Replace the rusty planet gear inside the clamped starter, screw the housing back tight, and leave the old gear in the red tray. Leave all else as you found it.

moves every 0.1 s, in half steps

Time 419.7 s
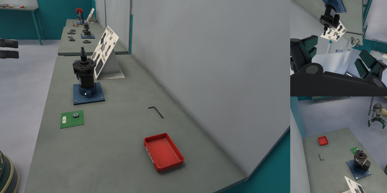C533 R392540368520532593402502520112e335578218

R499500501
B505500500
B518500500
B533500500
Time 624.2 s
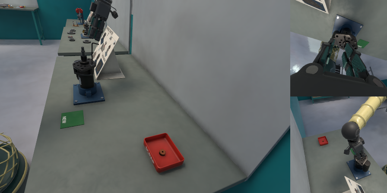C533 R441542448467593485541499409034e387470366

R497514519482446529500e528566583
R498516517479448527500
R499516513480456520500e497538585
R498514509482464514500e458502599
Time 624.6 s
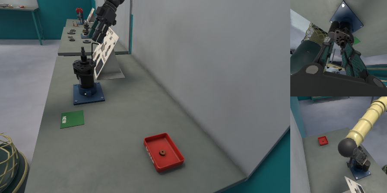C533 R441545452461581456575500434034e390481383

R495510506484470512500e426486619
R496510507485470511500e413494631
R501512508484466509500e414508627
R500514506479464508500e429520608
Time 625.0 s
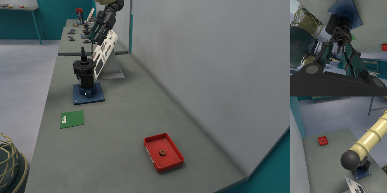C533 R441548453465572440587501450034e373481409

R499518504478462507500e451522577
R499532499478460507500e464518553
R498540490480466504500e472508534
R495538485487482502500
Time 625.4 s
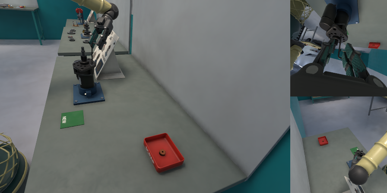C533 R440554453482559421598500478034e365484421

R495526485
R498514490500498500500
hold
hold
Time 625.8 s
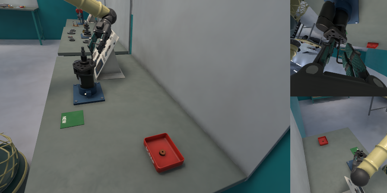C533 R440558451484557419598500481034e364484422

hold
hold
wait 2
R498502490
R496508480
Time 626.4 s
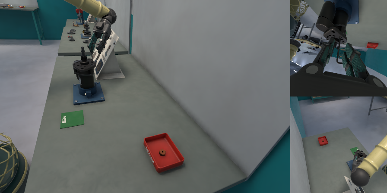C533 R440558450484557419598500481034e364483421

R494508476
R495506482
R498502490
hold
